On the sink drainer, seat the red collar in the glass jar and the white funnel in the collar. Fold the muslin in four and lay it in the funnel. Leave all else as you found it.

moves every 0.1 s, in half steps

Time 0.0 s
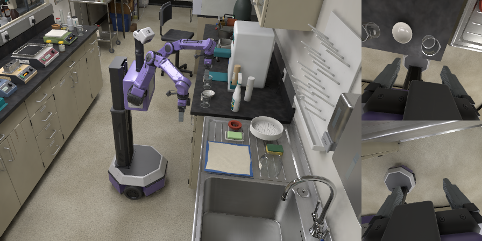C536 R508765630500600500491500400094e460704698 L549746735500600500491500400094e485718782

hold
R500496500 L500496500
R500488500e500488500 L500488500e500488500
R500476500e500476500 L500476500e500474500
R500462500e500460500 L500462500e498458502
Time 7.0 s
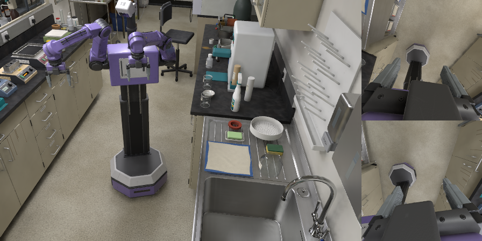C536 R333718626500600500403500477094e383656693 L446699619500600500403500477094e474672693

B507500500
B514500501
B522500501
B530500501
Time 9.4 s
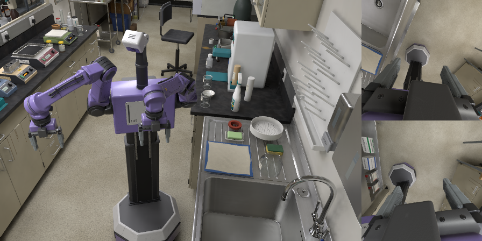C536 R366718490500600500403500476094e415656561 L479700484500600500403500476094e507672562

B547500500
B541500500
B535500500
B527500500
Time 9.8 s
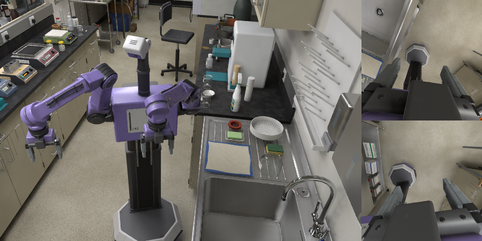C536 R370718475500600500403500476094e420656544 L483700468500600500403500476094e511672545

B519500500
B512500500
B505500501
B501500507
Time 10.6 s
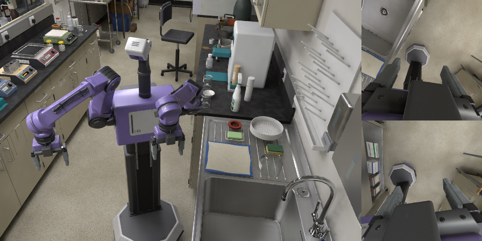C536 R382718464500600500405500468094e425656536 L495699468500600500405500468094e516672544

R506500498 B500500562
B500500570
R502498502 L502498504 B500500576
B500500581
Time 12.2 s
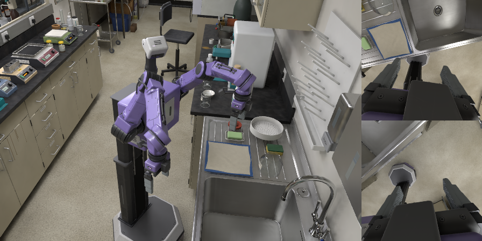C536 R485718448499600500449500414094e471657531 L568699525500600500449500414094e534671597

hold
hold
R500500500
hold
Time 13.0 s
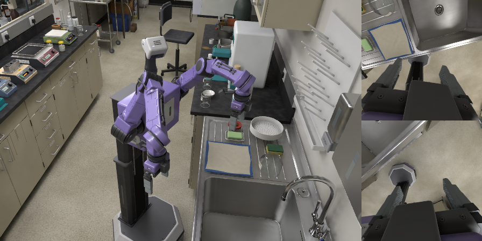C536 R484718448500600500449500414094e471656531 L569702529500600500446500416088e535668601

L516554603500522500496
L517564623500526500500e527460637
L519570629500528500496
L519572631500528502500
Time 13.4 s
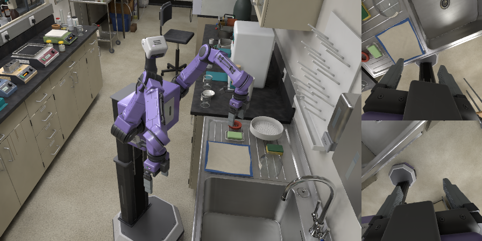C536 R484718448500600500449500414094e471656531 L572714550501600499433500425080e539661625

L519574629502530502496
L519574629502530500500e529522627
L519574629502530500496e527534625
L521574631502528500500e523546625
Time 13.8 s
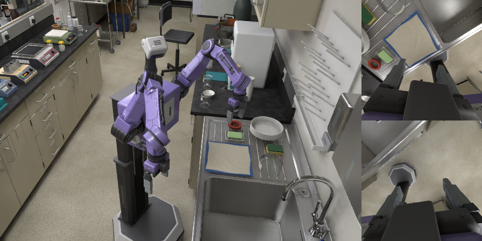C536 R484718448500600500449500414094e471656531 L576727573500600499421500439072e544664649

L521572633502530502496e525566627
L519574633502530502500e537602634
L519574631502530500495e537632636
L521574631504528500500e525650627
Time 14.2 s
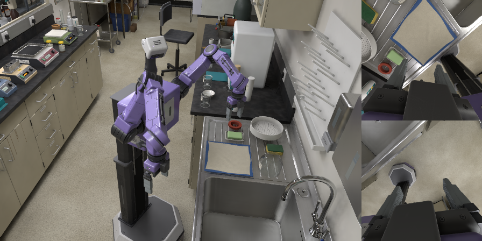C536 R484718448500600500449500414094e471656531 L579740597500600498410499456063e550680673

L523574631504528500496e506662614
L523574631504528500500e484666601
L523574633504528500496e463666589
L523572633504528500500e445664570
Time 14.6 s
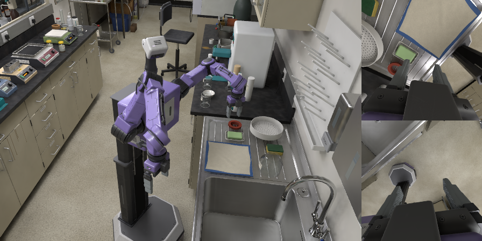C536 R484718448500600500449500414094e471656531 L583753620500600498404500472055e548710693

L521574633504530500496e434658551
L521574631504530500500e422634541
L521576635504528500496
L523574637504528500500e413594521
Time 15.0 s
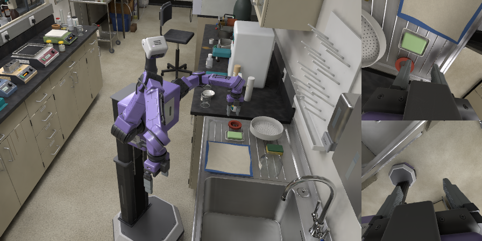C536 R484718448500600500449500414094e471657531 L587767643500600498400500491047e534736701

L521572635504528500496e422580509
L519568627504526500500e430558505
L518564615504522500500e444542502
L515550591504518500500e460532498
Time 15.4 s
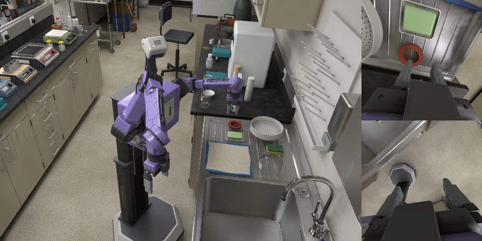C536 R484718448500600500449500414094e471656531 L591779664500600498400500506043e521749703

L509536566504514500500e476526495
L505520538e490518494
hold
hold
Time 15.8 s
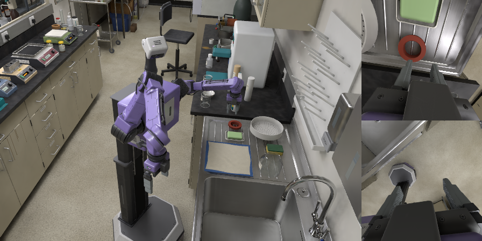C536 R484718448500600500449500414094e471657531 L592782671500600499401500511043e518753702

hold
hold
R500504502502500502500
R500516506504498506500
R497532514510498512500e502500490
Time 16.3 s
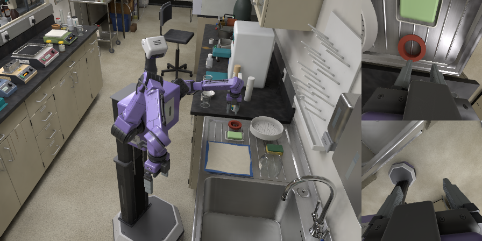C536 R484720449497600501450500414094e471657531 L591782671500600500401500511043e518753702

R495550522513496521500e501500484
R493564532517494529500e499500478
R490576540521488537500e503504474
R490584550522484543500e505506468
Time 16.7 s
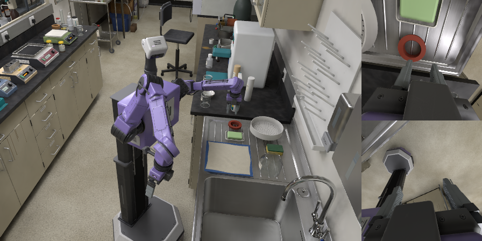C536 R483731455479597512454500411094e471657527 L591782671500600500401500511043e518753702

R488588556522478547500e505508464
R486588557518472551500e505508462
R486582557514464553500e506510458
R492576556510456552500e506510454
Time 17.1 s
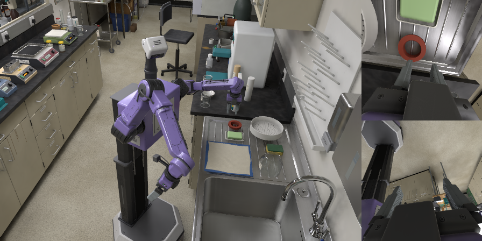C536 R480747465447583515471498404094e473658520 L591782671500600500401500511043e518753702

R502570552504446548500e504514452
R516564547498438540500e502514452
R532556543491430530500e500516454
R554548540487424516500e498514454
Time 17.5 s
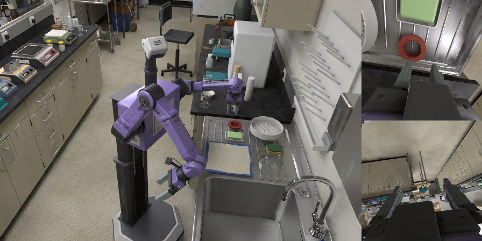C536 R484759474427567488511494401094e473661512 L592782671500600500401500511043e518753702

R578542543484420501500e496516452
R602534548483418483500e494516452
R622522559483418469500e490516454
R637506573486422453500e488516455
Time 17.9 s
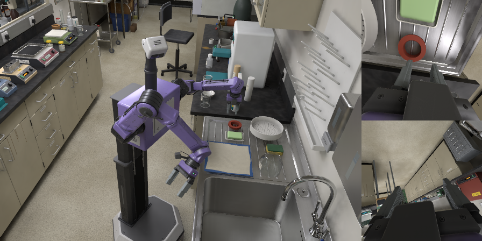C536 R503764483451570448557480420094e473664504 L592782671500600500401500511043e518753702

R647492592490430442500e488520453
R646488614505442430500e488526445 L500498500
R631496637527462423500e491540432
R610506656553484424500e493556420
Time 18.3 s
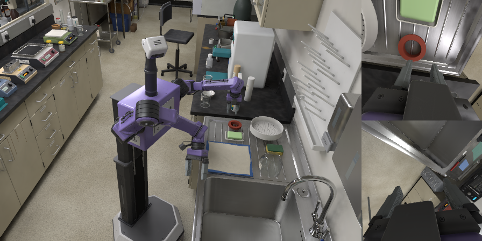C536 R528763504503583444565456439094e471669495 L592782671500600500401500511043e518753702

R590508662575504431500e493574412
R574498651586518441500e491582414
R561482630586524451500e485582421
R550466604580524461500e481576433
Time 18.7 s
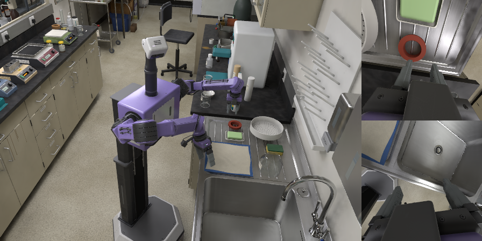C536 R542761531533594486543472414094e470682481 L592782671500600500401500511043e518753702

R541460580567522469500e480566445
R534458555555520476500e480552457
R525466535541516482500e485542469
R517478521528510489500e489530480
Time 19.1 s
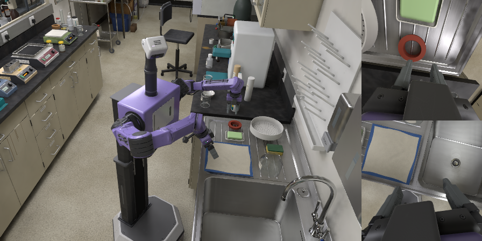C536 R547754540546588511530496405094e467691473 L592782671500600500401500511043e518753702

R508488510
R502496504506502498500
hold
hold
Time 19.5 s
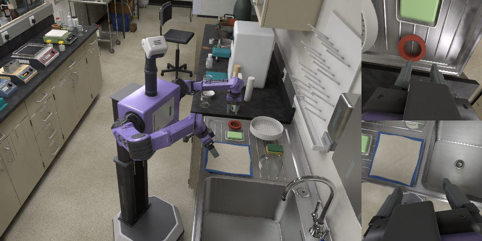C536 R548753541548587514528500404094e466693471 L592782671500600500401500511043e518753702

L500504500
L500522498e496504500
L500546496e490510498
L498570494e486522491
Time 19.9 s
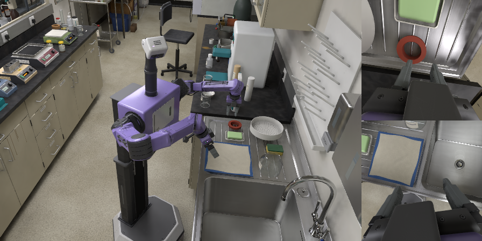C536 R548753541548587514529500404094e466693471 L592787670500600500401500511043e517754702

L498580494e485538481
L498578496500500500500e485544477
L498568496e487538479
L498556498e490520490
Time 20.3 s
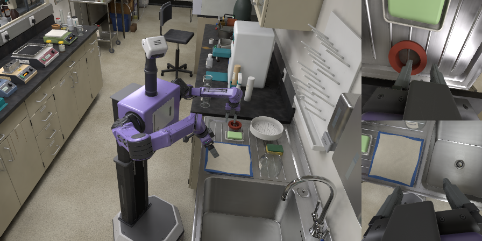C536 R548753541548587514529500404094e466693471 L591801669500600500401500511043e514760699

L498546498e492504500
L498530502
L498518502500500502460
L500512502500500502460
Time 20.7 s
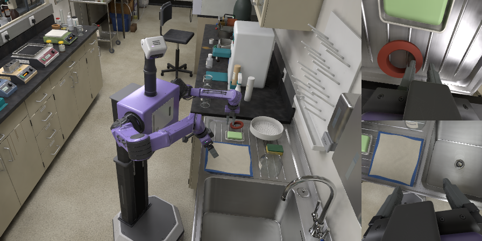C536 R547753541548587514529500404094e466693471 L592803670501600501401501511013e513761699

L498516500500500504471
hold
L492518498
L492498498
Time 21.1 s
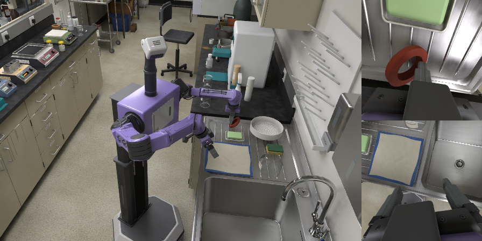C536 R548753541548587514529500404094e466693471 L592803670502600502401502511000e514760699

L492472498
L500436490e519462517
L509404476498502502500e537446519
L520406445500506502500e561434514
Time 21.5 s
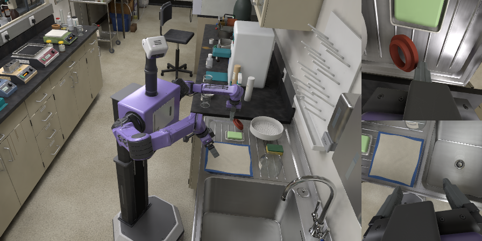C536 R548753541548587514529500404094e466693471 L592791667500600500401500512000e517754701

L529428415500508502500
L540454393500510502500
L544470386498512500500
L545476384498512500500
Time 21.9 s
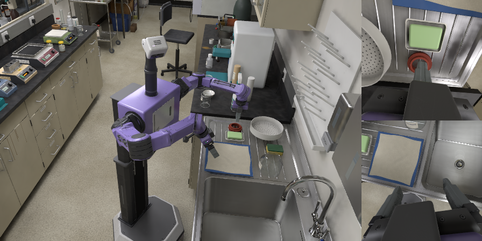C536 R548753541548587514528500404094e466693471 L599783648499600501402499518000e533739701

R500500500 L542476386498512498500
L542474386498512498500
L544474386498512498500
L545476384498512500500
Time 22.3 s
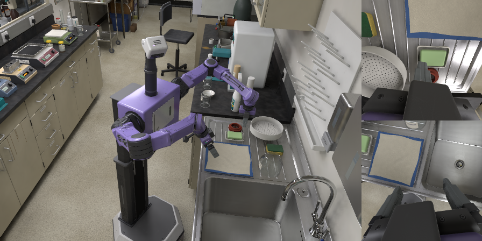C536 R548753541548587514529500404094e466693471 L607778628499600501403499525000e550711691

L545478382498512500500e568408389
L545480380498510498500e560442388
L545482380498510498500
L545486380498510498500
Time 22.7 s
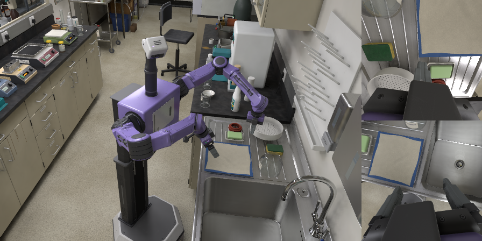C536 R548753541548587514529500404094e466693471 L615775607499600501405499531000e562697670

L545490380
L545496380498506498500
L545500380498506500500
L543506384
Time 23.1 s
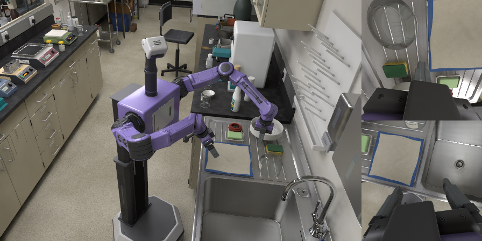C536 R548753541548587514528500404094e466693471 L622774585499600501406498535000e569696648

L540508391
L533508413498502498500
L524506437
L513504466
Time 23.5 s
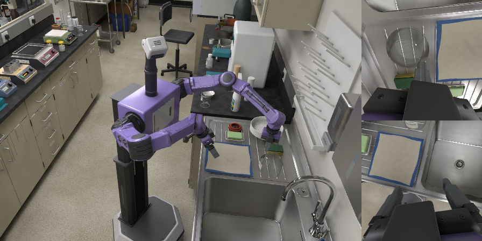C536 R548753541548587514529500404094e466693471 L628776570499600501407499536000e571701629

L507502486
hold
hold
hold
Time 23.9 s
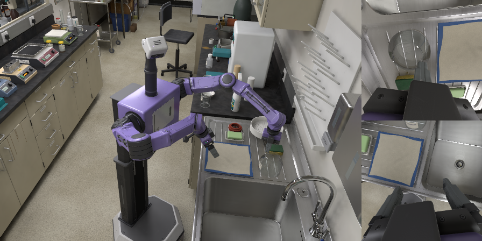C536 R548753541548587514529500404094e466693471 L628776570499600500407499536000e571702627

L493498526500504500510e503494536
L484498553500508500514
L472496593500514500500
L461496619498518500509
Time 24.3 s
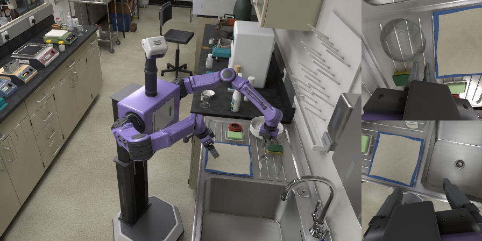C536 R548753541548587514529500404094e466693471 L625776580500600501409500542023e571700637

L455496638500522500500
L450498646500524500506e464496655
L450502648502524502500e454518654
L450504648500522502504
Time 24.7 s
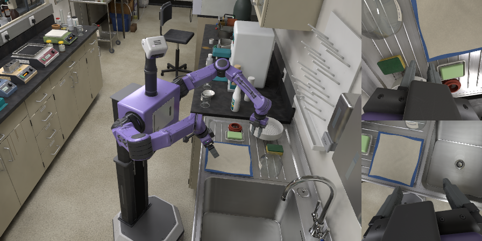C536 R548753541548587514529500404094e466693471 L616775606500600500416500554033e565698664

L450508648502522502500
L450514650502522502500
L448518650502522502500
L448522648502522502500
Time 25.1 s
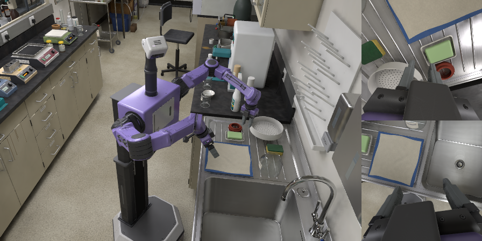C536 R548753541548587514529500404094e466693471 L608777633500600499424501565033e551711690

L448526646502522502500e393668582
L450528644502520502503e388664552
L455528640504518502500
L457524628504516502500
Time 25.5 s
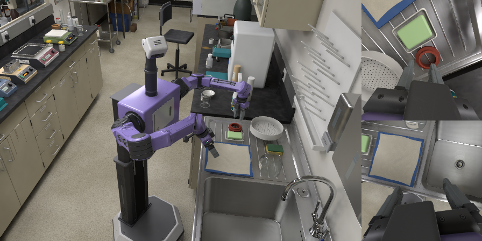C536 R548753541548587514529500404094e466693471 L599782657500600498433501574036e531740702

L466520603504514502500
L475514575504510502500
L486508542
L495504520
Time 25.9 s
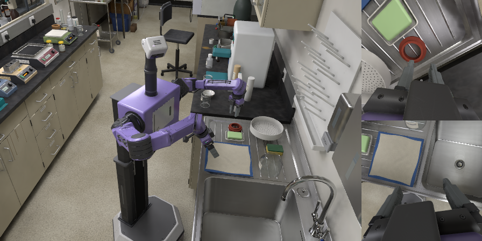C536 R548753541548587514529500404094e466693471 L595784670500600500437500578036e521749703

hold
hold
hold
R504502508506500500500 L498522500
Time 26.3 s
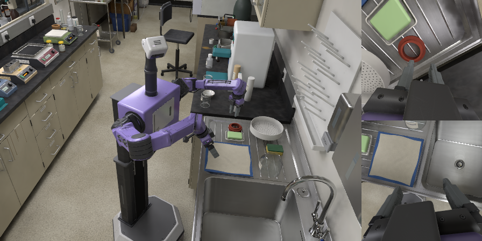C536 R548753541548587514529500404094e466693471 L595784670499600500437499578036e521749703

R507504518514502501495 L498548500e488532490
R513506529522504503500 L498572500e483546483
R519508535528506503497 L498580500e481550479
R522508543534506503500 L498576500
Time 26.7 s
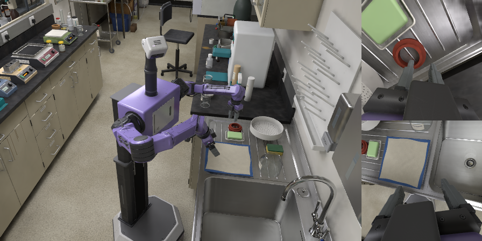C536 R551755546547585525526514404086e468696471 L595797670499600500437499578036e519755700

R524510549538506503495 L498566500
R526510553544508504500e522544497 L500554500
R526512555546508504496e522550497 L500544500500500498464
R528510555548510504500e522556497 L500528500
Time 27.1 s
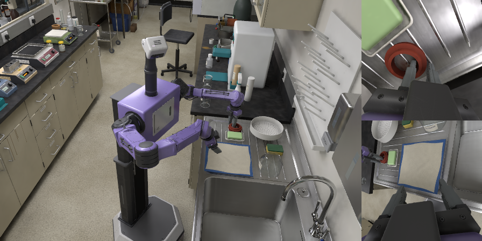C536 R555757556546577544521539410077e472703471 L595806670500600500437499578020e517760698

R528508557548510504496e522556499 L500508500
R530508555550510504500 L498486500
R530508557550508504496 L498462498e506484508
R530506553550508504500 L498426494e513466517
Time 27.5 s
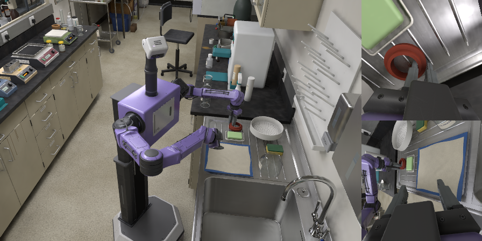C536 R561758566547562563514565425069e477713471 L595803670500600500437500578019e517760698

R526506553548508504496 L497400486500502500500e521452521
R526506551550510504500 L493390466500504500500e531438523
R528504551548510504496 L490394444500508502500e537434521
R530506551550510504500 L485410417500512502500
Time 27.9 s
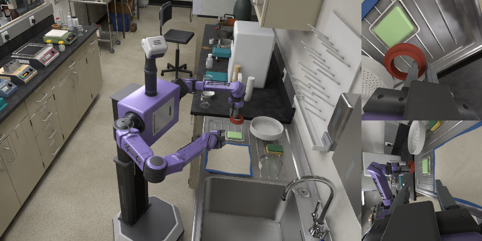C536 R566759576550542576508585447061e481724473 L593784663500600501439500580019e521750702

R530506551548508504496 L482426399500514502500
R530506551550510504500 L478440385498516500500
R530504549548510504496 L477446381498516500500
R526504547544508504500 L475450379498516500500
